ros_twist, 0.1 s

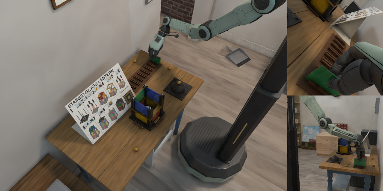R 652 -14 79, 14 5 -99, 2 100 5, 0, tips 20 48 149, 31 64 150, 8 65 150, -13 49 72. Base. Camera -16 1113 1285, 34 -51 -79, -82 -57 1

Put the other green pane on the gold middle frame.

twist: {linear: {x: 0.001, y: 0.000, z: 0.027}, angular: {x: 0.00, y: 0.00, z: 0.00}}
gripper: {position: 0.000}
thumb: {thumb_x: 0.000, thumb_y: 0.000, thumb_z: 0.000}
index: {index_x: 0.000, index_y: 0.000, index_z: 0.000}
middle: {middle_x: 0.000, middle_y: 0.000, middle_z: 0.000}
ring: {ring_x: 0.000, ring_y: 0.000, ring_z: 0.000}
cmd_vel: {linear: {x: 0.000, y: 0.000}, angular: {z: 0.00}}
